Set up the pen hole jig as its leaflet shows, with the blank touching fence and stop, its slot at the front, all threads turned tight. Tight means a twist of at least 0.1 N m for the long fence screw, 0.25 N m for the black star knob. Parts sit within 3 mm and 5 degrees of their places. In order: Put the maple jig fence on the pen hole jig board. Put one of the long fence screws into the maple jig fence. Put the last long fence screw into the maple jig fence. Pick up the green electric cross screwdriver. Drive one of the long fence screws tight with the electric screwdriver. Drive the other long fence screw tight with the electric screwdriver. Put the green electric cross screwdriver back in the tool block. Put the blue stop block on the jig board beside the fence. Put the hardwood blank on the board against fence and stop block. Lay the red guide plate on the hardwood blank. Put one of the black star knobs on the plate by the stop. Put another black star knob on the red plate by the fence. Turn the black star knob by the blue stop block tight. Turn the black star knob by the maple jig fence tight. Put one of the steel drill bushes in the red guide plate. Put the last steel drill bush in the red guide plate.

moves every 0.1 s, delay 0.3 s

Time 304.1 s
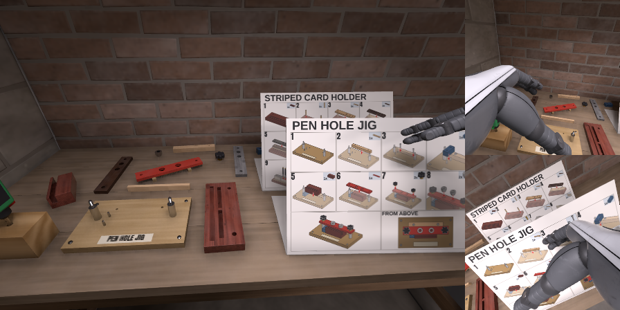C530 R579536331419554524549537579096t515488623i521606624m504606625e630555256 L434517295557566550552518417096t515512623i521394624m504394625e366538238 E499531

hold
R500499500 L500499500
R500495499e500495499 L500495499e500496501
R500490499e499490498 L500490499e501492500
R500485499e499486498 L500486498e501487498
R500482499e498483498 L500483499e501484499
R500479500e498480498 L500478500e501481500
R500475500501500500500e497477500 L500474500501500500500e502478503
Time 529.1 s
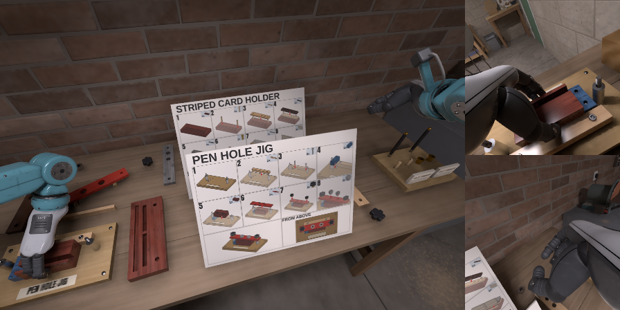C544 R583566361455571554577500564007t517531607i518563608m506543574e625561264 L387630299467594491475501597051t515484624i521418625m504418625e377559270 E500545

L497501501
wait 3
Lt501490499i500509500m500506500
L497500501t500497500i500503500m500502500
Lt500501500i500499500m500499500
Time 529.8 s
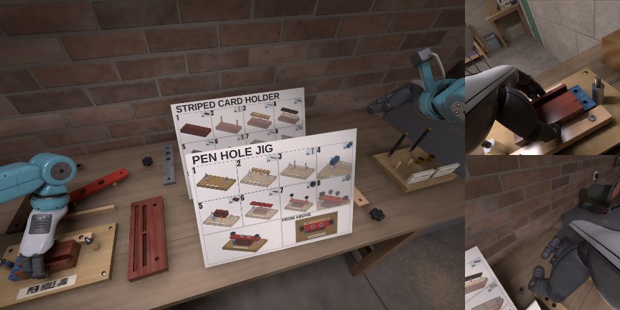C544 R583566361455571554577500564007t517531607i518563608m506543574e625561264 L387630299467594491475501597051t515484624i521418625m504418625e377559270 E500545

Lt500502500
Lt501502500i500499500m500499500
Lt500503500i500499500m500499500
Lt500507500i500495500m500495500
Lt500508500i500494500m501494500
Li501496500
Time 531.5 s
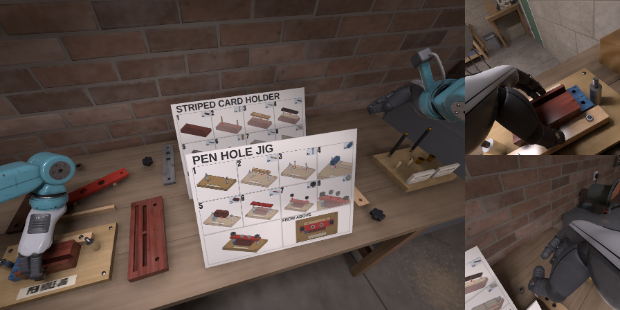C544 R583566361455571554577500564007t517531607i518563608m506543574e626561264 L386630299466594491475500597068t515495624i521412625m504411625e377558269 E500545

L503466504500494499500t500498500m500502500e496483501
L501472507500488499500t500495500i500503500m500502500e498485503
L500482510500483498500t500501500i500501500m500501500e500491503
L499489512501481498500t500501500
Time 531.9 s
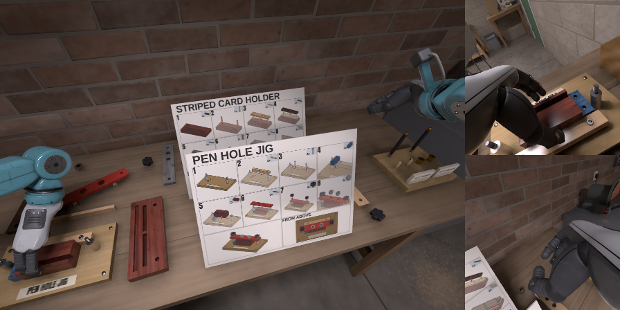C544 R583566361455571554577500564007t517531607i518563608m506543574e626561264 L387624300467594491473500596065t515493624i521413625m504413625e376556269 E500545

L498492512501481498500i500499500
L498493512501480499500
L499493512501480499500
L499493512501480499500
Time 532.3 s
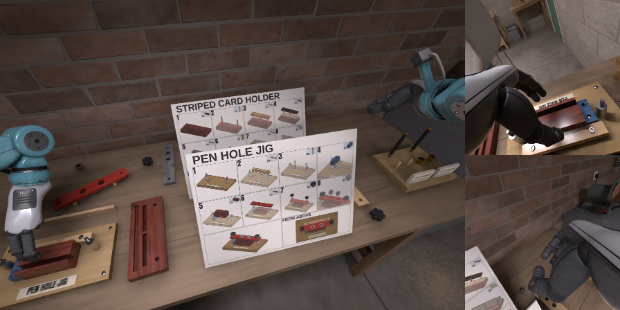C544 R583566361455571554577500564007t517531607i518563608m506543574e626561264 L387615303472595485453500588062t515492624i521415625m504414625e375552270 E500545

L499494511502481499500
L498495511502481499500
L498496511502480499500
L499496511502480499500
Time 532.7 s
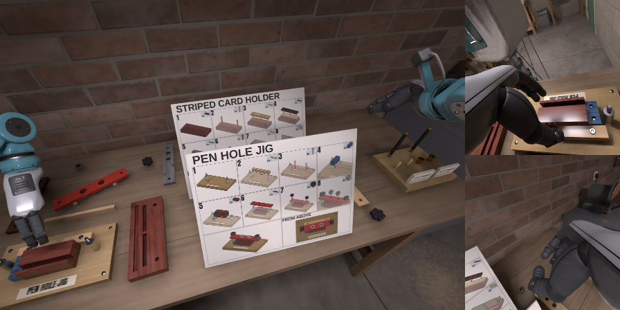C544 R583566361455571554577500564007t517531607i518563608m506543574e626561264 L387612308479595478430501571063t515492624i521414625m504414625e376552271 E500545

L499497511502481499500
L498498511502481499500
L498499511502480499500
L498499511502480499500
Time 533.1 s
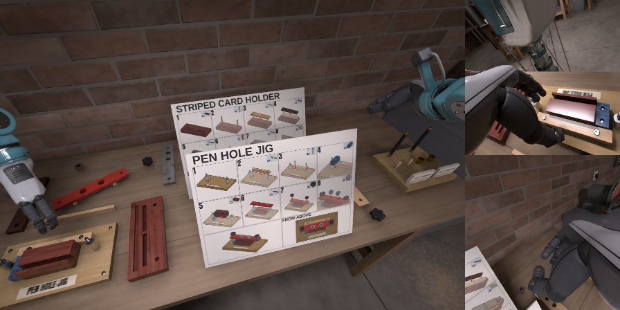C544 R583566361455571554577500564007t517531607i518563608m506543574e626561264 L387610312487596476412500548063t515492624i521414625m504414625e376551271 E500545

L498500510502481500500
L499501510502481500500
L499501510502480500500
L499502510502480500500
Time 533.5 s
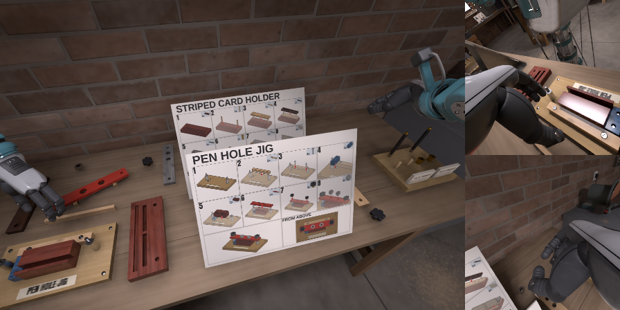C544 R583566361455571554577500564007t517531607i518563608m506543574e626561264 L386609317495597476402501521063t515492624i521414625m504414625e375552270 E500545

L498502511503480500500
L499502511503481500500
L499502510502481501500
L499502510502481501500
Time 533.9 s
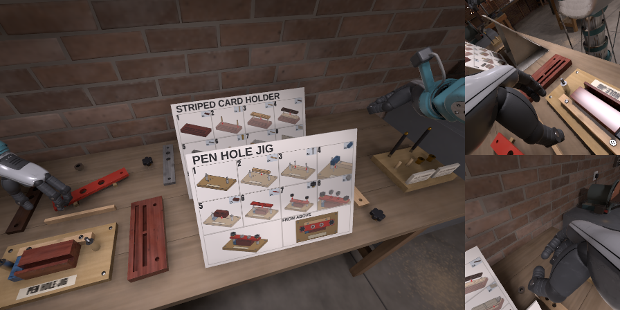C544 R583566361455571554577500564007t517531607i518563608m506543574e626561264 L386610321502598478400500492063t515492624i521414625m504414625e373552266 E500545

L499503509502481501500
L499502506502488500500
hold
hold
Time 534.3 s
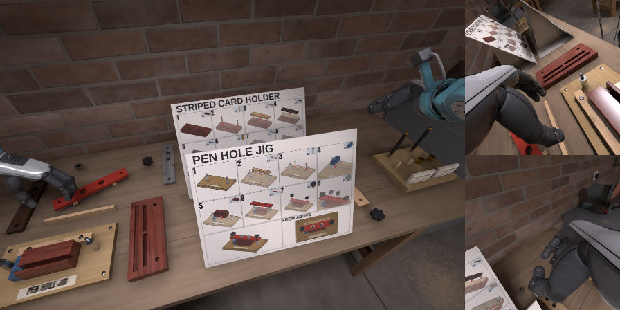C544 R583566361455571554577500564007t517531607i518563608m506543574e626561264 L386611326506598482406500465063t515492624i521414625m504414625e371551262 E500545

hold
L500501504501492500500
L500502508501484501500
L499502510501480501500
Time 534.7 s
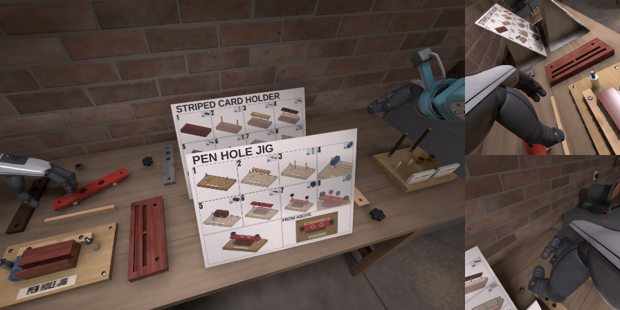C544 R583566361455571554577500564007t517531607i518563608m506543574e626561264 L386611328508598484411500455063t515492624i521414625m504414625e370551260 E500545

L499503511502480501500
L499503511502480502500
L500502510502481502500
L500502510502481501500
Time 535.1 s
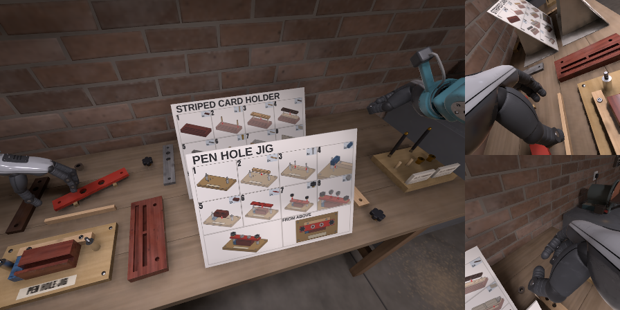C544 R583566361455571554577500564007t517531607i518563608m506543574e626561264 L386612331510599487420500439063t515492624i521414625m504414625e369550257 E500545

L500503510501480501500
L499503510501480502500
L499502510501481502500
L500502511501481502500
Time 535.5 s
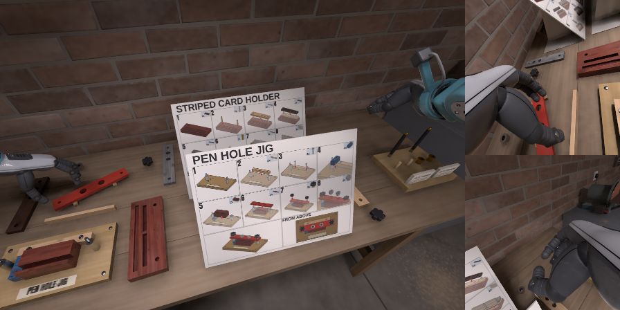C544 R583566361455571554577500564007t517531607i518563608m506543574e626561264 L385613335511599492441500419064t515492624i521414625m504414625e368549253 E500545

L500502511501480502500
L500503510501480502500e500496501
L500503510501480502500
L500502511501480502500
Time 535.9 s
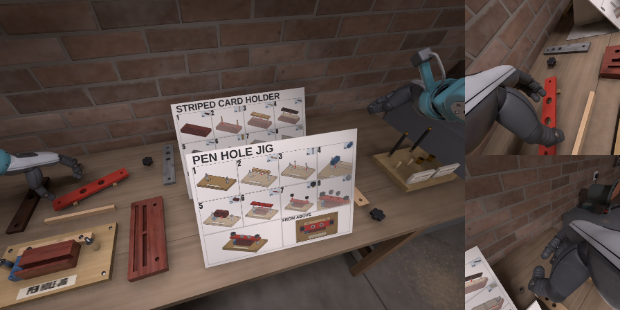C544 R583566361455571554577500564007t517531607i518563608m506543574e626561264 L385614340509599496466499406063t515492624i521414625m504414625e367548251 E500545

L500503511500480502500
L500502511500480502500
L500502511500480502500
L500503511500480502500
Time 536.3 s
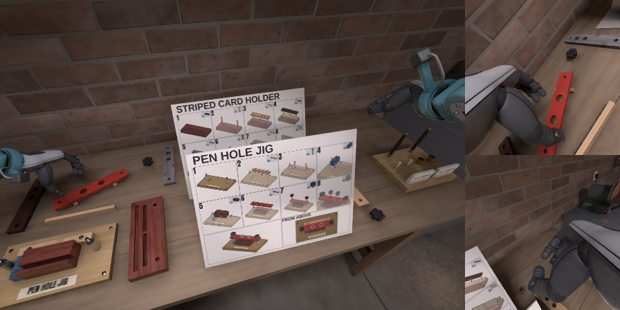C544 R583566361455571554577500564007t517531607i518563608m506543574e626561264 L385616345507600500498500400064t515492624i521414625m504414625e368548253 E500545

L500503511500480502500
L500503511500480502500
L500503511499480502500
L500503511499481502500
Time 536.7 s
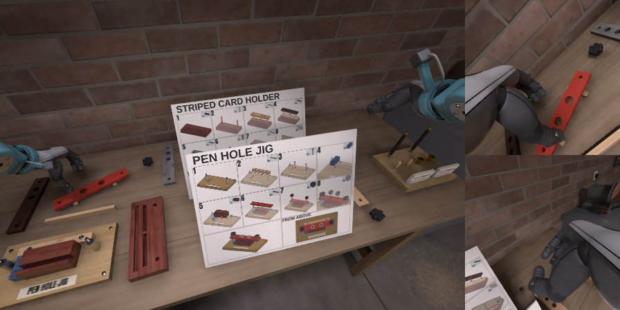C544 R583566361455571554577500564007t517531607i518563608m506543574e626561264 L385617349504600501523500403064t515492624i521414625m504414625e369550257 E500545

L500502511499482502500e510504520
L500501508500485501500
L500501505500490501500
L500501502500495501500
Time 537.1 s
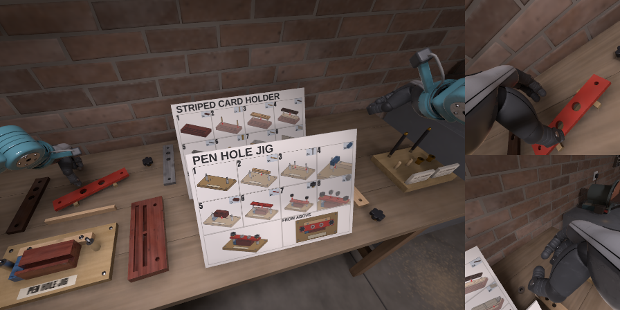C544 R583566361455571554577500564007t517531607i518563608m506543574e626561264 L385618354502600501550500413063t515492624i521414625m504414625e373553264 E500545

hold
hold
hold
Le501507499
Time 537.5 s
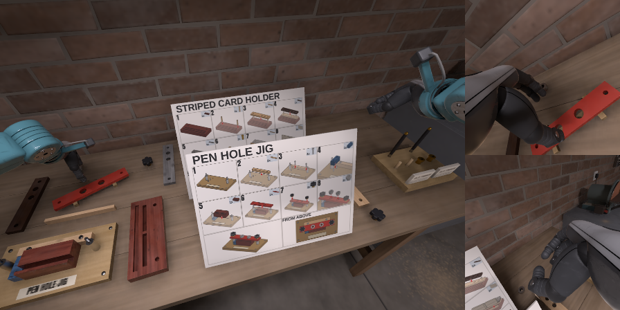C544 R583566361455571554577500564007t517531607i518563608m506543574e626561264 L385618356500600501563500422063t515492624i521414625m504414625e375554269 E500545

Le502514497
Le503517497
Le504519497
Le504518497
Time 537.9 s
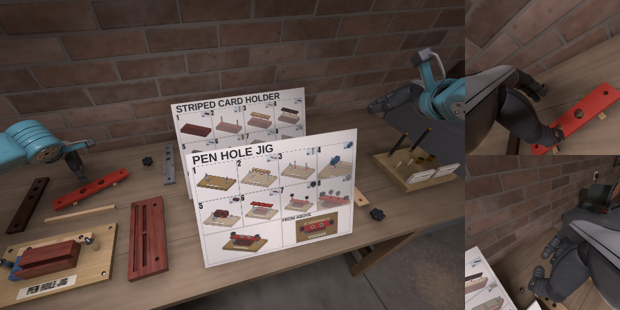C544 R583566361455571554577500564007t517531607i518563608m506543574e626561264 L385618356500600501563500422063t515492624i521414625m504414625e375555269 E500545

Le505519497
L500500501e507520497
Le509522498
Le510522498
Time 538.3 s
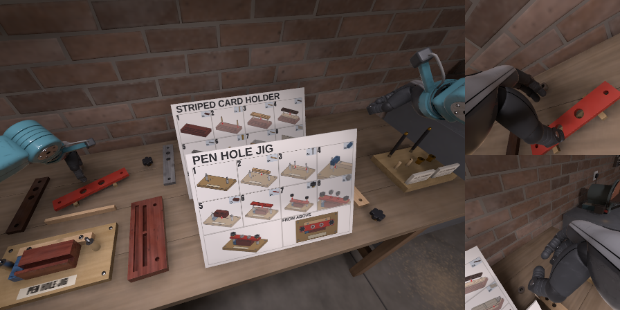C544 R583566361455571554577500564007t517531607i518563608m506543574e626561264 L384618356500600500563500422063t515492624i521414625m504414625e377562267 E500545

Le511523498
Le513523499
Le515524500
Le516523500
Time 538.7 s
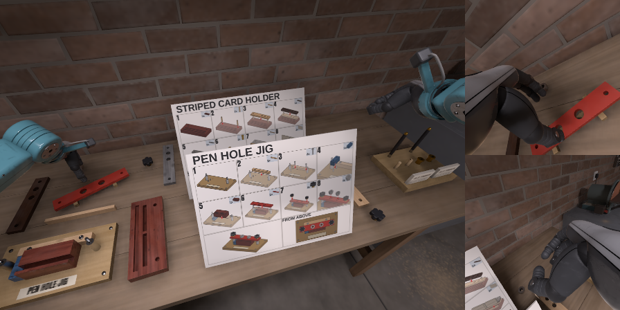C544 R583566361455571554577500564007t517531607i518563608m506543574e626561264 L384618356500600500563500422063t515492624i521414625m504414625e380571266 E500545

hold
L500500500
hold
hold
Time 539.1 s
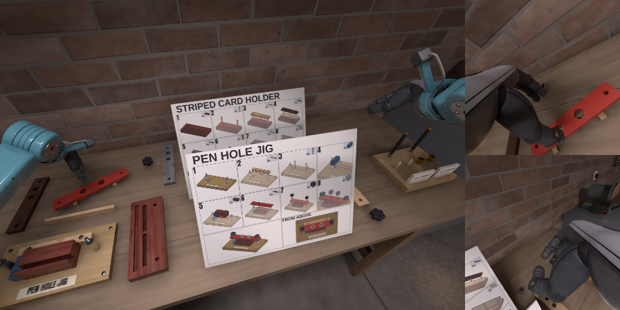C544 R583566361455571554577500564007t517531607i518563608m506543574e626561264 L384618356500600500563500422063t515492624i521414625m504414625e386581265 E500545

L500501500t500499500m500501500
L500505500i500501500
L500511500499500500500t500489500i500507500m500504500
L500520500t500498500i500502500m500502500
L500527500t500492500i500505500m500503500
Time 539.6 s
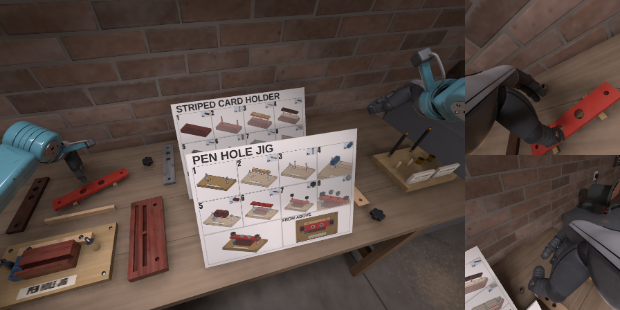C544 R583566361455571554577500564007t517531607i518563608m506543574e626561264 L384618356500600501563500422063t515492624i521414625m504414625e387582265 E500545

L500529499t500502500i500499500m500501500
L500528499t500502500
L500524500i500499500
L500519500t500498500i500503500m500503500
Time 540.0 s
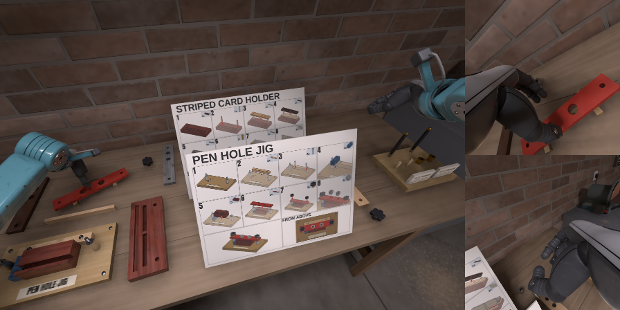C544 R583566361455571554577500564007t517531607i518563608m506543574e626561264 L384627356500600499563500422053t515485625i521419625m504417626e388584265 E500545

L500513500t500495500i500505500m500505500
L500507500i500505500m500505500
L500503500t500496500i500505500m500505500
Lt500496500i500505500m500505500
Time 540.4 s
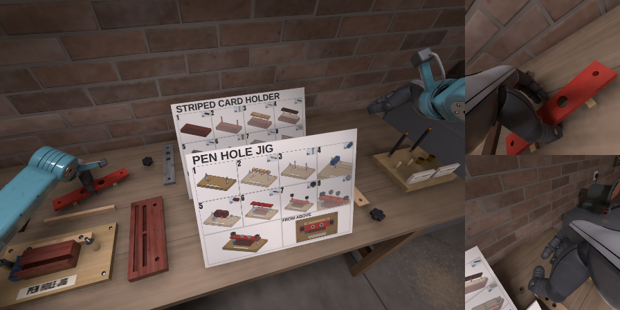C544 R583566361455571554577500564007t517531607i518563608m506543574e626561264 L384637356500600499563500422053t515487625i521419626m504419626e391587264 E500545

Lt500496500i500505500m500505500
Lt500496500i500505500m500505500
Lt500496500i500501500m500506500
Lt500493499i500505499m500503499
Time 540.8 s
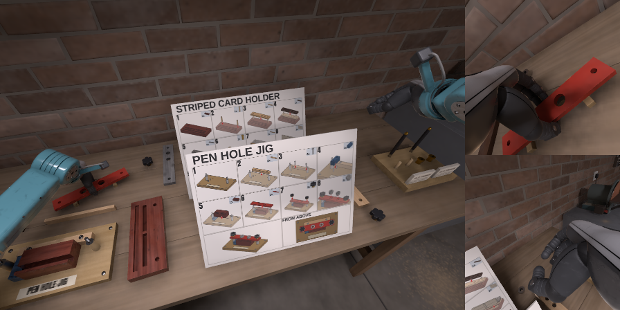C544 R583566361455571554577500564007t517531607i518563608m506543574e626561264 L384638356500600500563500422041t515482625i521426626m504426626e391588264 E500545

Lt502477494i500515496m500507497
Lt504462486i499525492m500512495
Lt504458482i499528490m500515494
Lt504458482i499529489m500516494
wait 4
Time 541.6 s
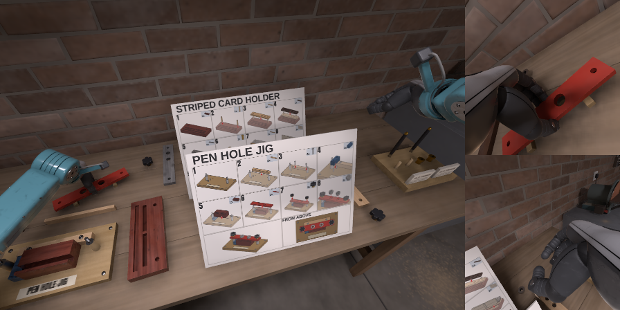C544 R583566361455571554577500564007t517531607i518563608m506543574e626561264 L384638356500600500563500422033t515477624i522429625m504429625e391588264 E500545

L500494500
L500487499
L500476493500501500500
L501468484500502500500
L500467470500504500500
L501472458500506500500
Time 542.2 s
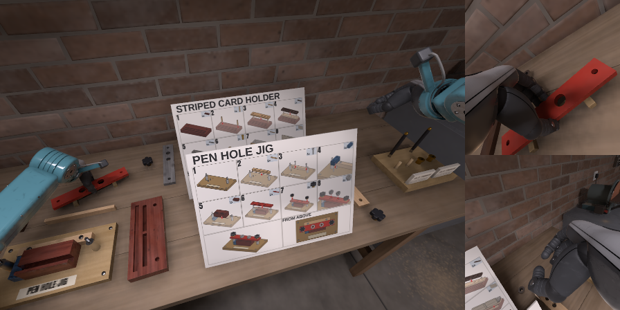C544 R583566361455571554577500564007t517531607i518563608m506543574e626561264 L384636356500600500563500422033t515477624i522429625m504429625e390587264 E500545

L501475452499506500500
L501476451499507499500
L502479452499508499500
L504483453499509499500e486480455
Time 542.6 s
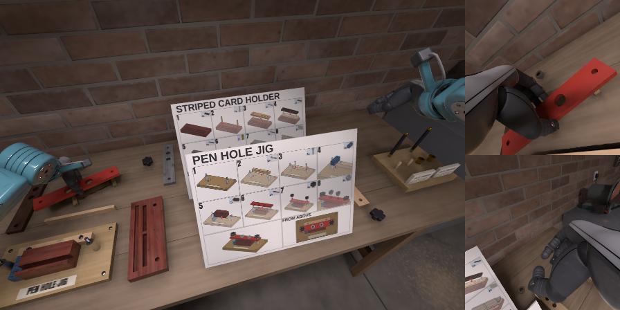C544 R583566361455571554577500564007t517531607i518563608m506543574e626561264 L385622342500600500558500418033t515477624i522429625m504429625e378580249 E500545

L505488453499510500500e502505451
L503494452499511500500e512516448
L502503454499513500500e515512447
L503510458499514500500e516506450
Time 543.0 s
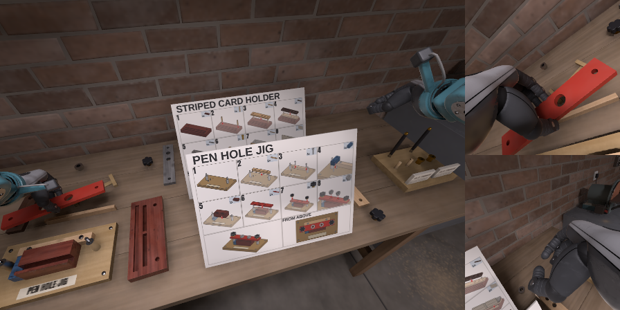C544 R583566361454571554577500564007t517531607i518563608m506543574e626561264 L386615325500600500549500413033t515477624i522429625m504429625e372571235 E500545

L502512468499511500500e513502462
L501510480499508500500
L501506491
hold
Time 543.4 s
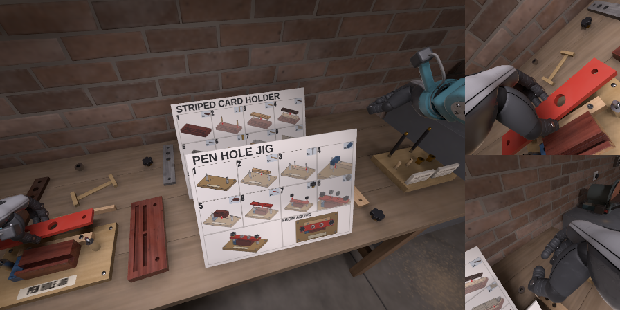C544 R583566361454571554577500564007t517531607i518563608m506543574e626561264 L387616306500600499532499405033t515477624i522429625m504429625e377577213 E500545

hold
L500501500
L500502500
L499504501
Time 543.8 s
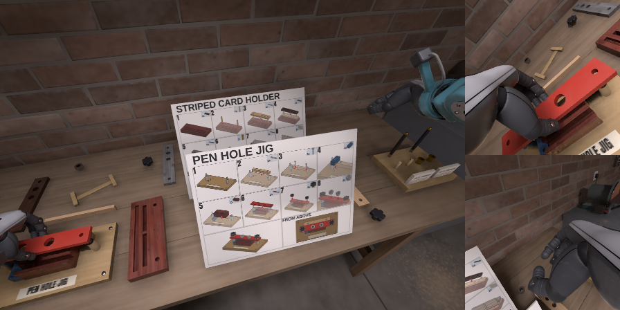C544 R583566361455571554577500564007t517531607i518563608m506543574e626561264 L388618301500600499526499403033t515477624i522429625m504429625e380577206 E500545

L499505501
L500505501
L500505500500500499500
L500504500
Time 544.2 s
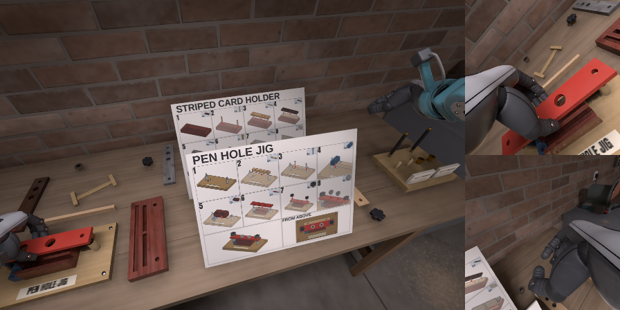C544 R583566361455571554577500564007t517531607i518563608m506543574e626561264 L387620301500600498526498403033t515477624i522429625m504429625e380577206 E500545

L500503500
L500502500
hold
hold
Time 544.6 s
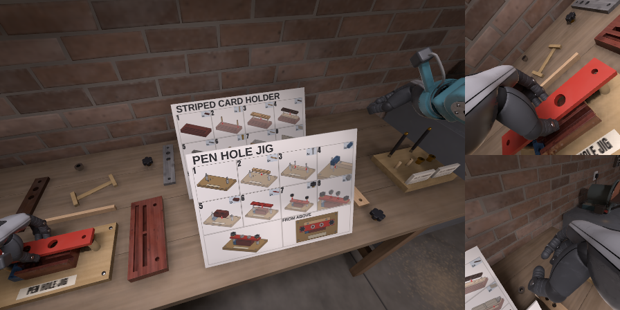C544 R583566361455571554577500564007t517531607i518563608m506543574e626561264 L387622301501600498526498403033t515477624i522429625m504429625e380577206 E500545

L500500500
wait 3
L501501500
L500503500
L500505500
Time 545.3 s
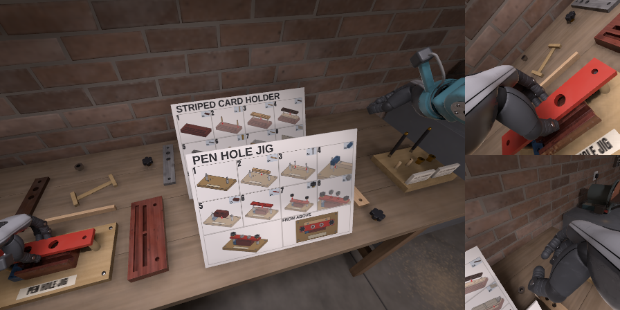C544 R583566361455571554577500564007t517531607i518563608m506543574e626561264 L387623301501600499526498403033t515477624i522429625m504429625e381578206 E500545

L500507500
L500506500
L500505500t504468488i498523493m501512496
Lt501488498i499508499m500504499
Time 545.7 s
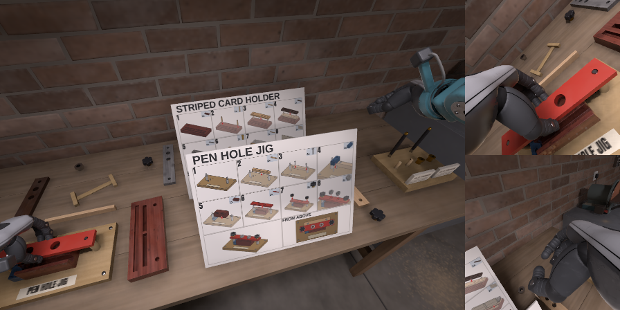C544 R583566361455571554577500564007t517531607i518563608m506543574e626561264 L388625301501600498526498403033t515477624i522429625m504429625e381578206 E500545

Lt500501500i500499500m500499500
Lt500501500i501499500m500499500
Lt500501500i501498500m500498500
Lt500501500i500498500m500498500
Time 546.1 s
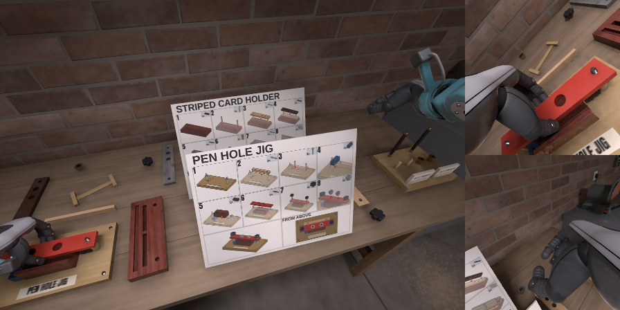C544 R583566361455571554577500564007t517531607i518563608m506543574e626561264 L387626301501600498526498403035t515479625i521429626m504428625e381579206 E500545

Lt500505500i500494500m500495500
Lt500506500
Lt500503500i499498500m500498500
Lt500499500i499501500m500501500
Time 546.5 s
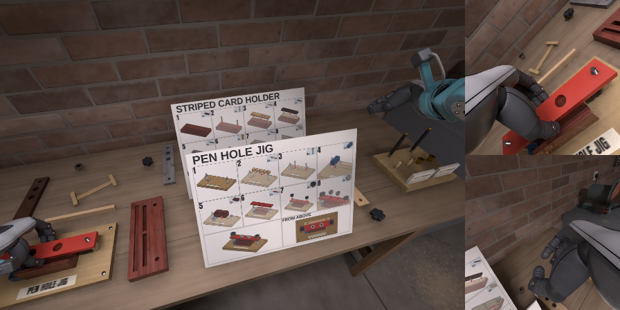C544 R583566361455571554577500564007t517531607i518563608m506543574e626561264 L387626301501600499526498403040t515481625i522426626m504426625e381579206 E500545

hold
Li500501500
hold
hold
L500499500
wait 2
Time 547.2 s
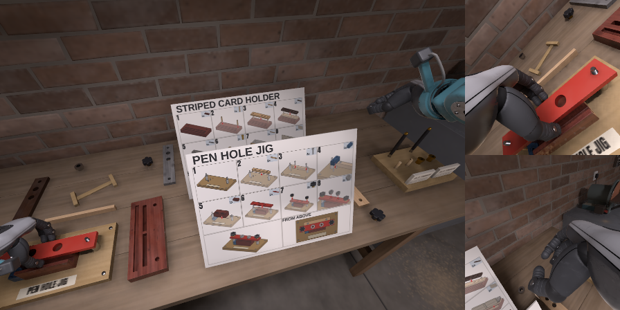C544 R583566361455571554577500564007t517531607i518563608m506543574e626561264 L387626301501600499526498403045t515483625i521423625m504424625e381579206 E500545

hold
Li500499500m500501500
Lt500507501i499492501m500510495
Lt500517501i497481501m501525479
Lt500525499i495476499m502530460
Lt500522497i495480497m501525456
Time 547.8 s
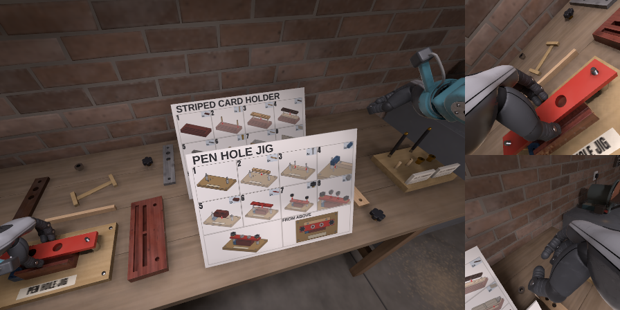C544 R583566361455571554577500564007t517531607i518563608m506543574e626561264 L387626301501600499526498403045t515483625i521423626m504424625e381579206 E500545

Lm501513471
L500499499
Lm500500495
hold
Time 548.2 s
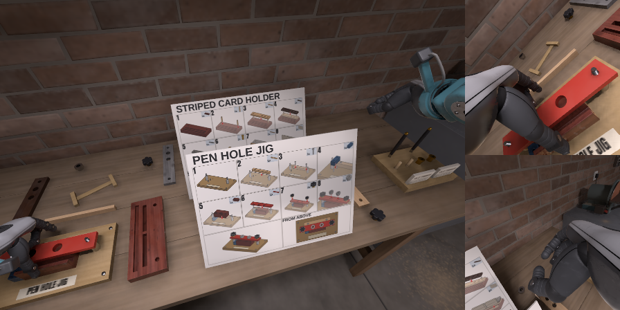C544 R583566361455571554577500564007t517531607i518563608m506543574e626561264 L387626301501600499526498403068t515509624i516396624m506456582e381579206 E500545

hold
Ri500501502
Rt501494508i498508510
Rt500479517i497524517
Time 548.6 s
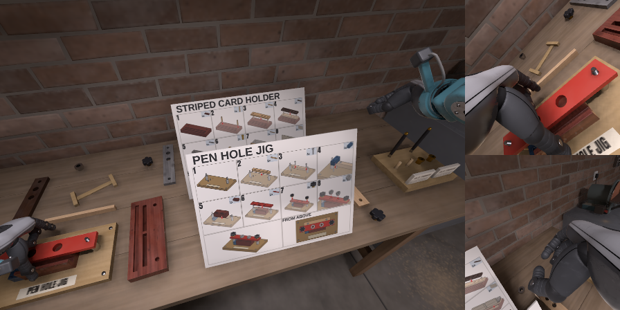C544 R583566361455571554577500564007t517531607i518563608m506543574e626561264 L387626301501600499526498403071t515512623i515395624m506456575e381579206 E500545

Rt501469517i497532514
Rt500469509i500531505
Rt497476500i501518499
Ri501508498
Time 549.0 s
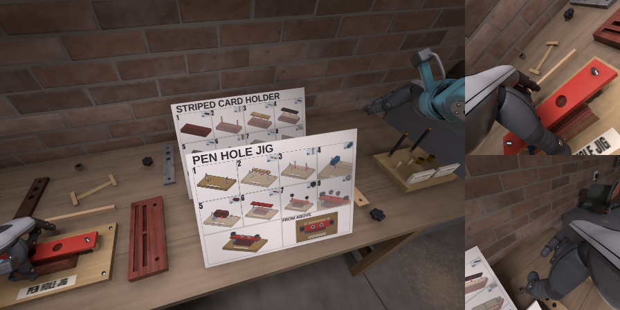C544 R583566361455571554577500564029t518518620i515580623m506544574e626561264 L387626301501600499526498403071t515512623i515395624m506456574e381579206 E500545

hold
hold
hold
Ri500503499
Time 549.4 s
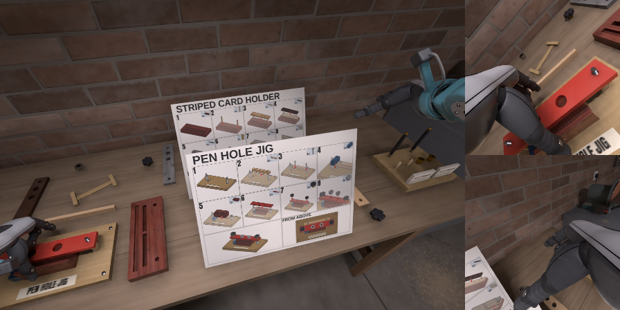C544 R583566361455571554577500564069t516489623i515604624m506544574e626561264 L387626301501600499526498403071t515512623i515395624m506456574e381579206 E500545

hold
hold
R499505497498499498500t500501500i500498500 L500494500
R498512493496497496500t500506501i500492501 L500486501t500491502i500503501
R499522487493495494500t500511501i500488501 L502475505t500486502i500508502
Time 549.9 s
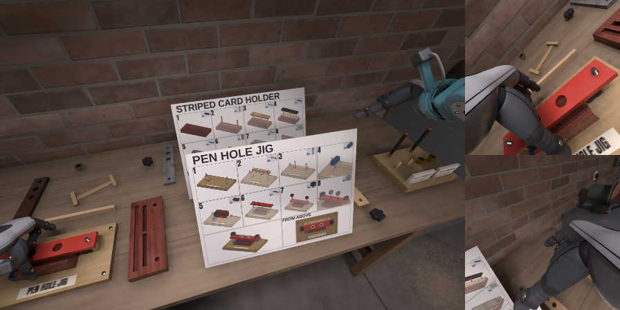C544 R583566361455571554577500564071t515488623i515605624m506544574e626561264 L387626301501600499526498403071t515512623i515395624m506456574e381579206 E500545

R502530483490493491500t500515501i500491500 L505469511500501500500t500484501i500512501
R506534481489492489500t500513500 L511477528500503500500t500488500i500510500
R509535480489492489500t500510500i500493499 L517491543500505500500t500495500i500506499e477482550
R512534482490492489500t500504500i500498500 L519499548500506500500t500495500i500507499
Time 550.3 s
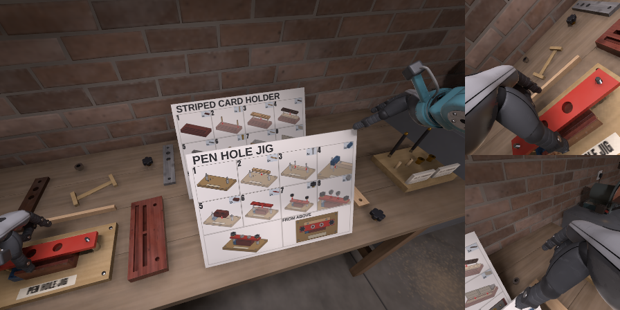C544 R583573357457578546573500568057t515496624i515593627m506544574e626561263 L388618302501600499526498403058t515502625i515402626m506456574e380577207 E500545

R514531483490493490500t500503500i500501500 L518501545501505500500t500487500i500508501m500500499
R516530483491493490500i500498500 L516502542501505500500t500498500i500501500m501500500e499500546
R517529483492493490500t500504500i500495500m500500499 L516502543501505500500t500499500i500503500e512521543
R518531483492493489500t500501500i500500499m500500501 L518503546501505500500t501487498i501517498m500500498
